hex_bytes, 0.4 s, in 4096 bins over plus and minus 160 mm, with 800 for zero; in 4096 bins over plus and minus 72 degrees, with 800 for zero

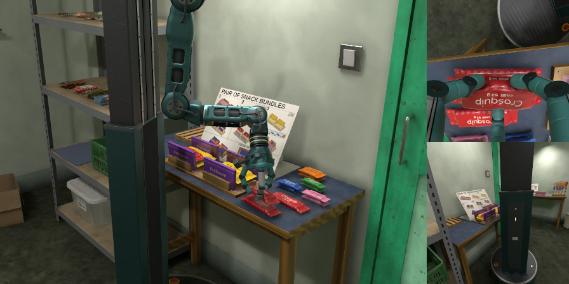R 151 666 1351, 0 100 0, -9 0 100, 40, tips 0 -29 152, 24 14 152, -24 14 152. Base. Camera 730, 0 34 94, 100 -1 0

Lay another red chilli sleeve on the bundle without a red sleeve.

7FF8007ED800800800C3B8008008007F47F680180C7F97FD800800800
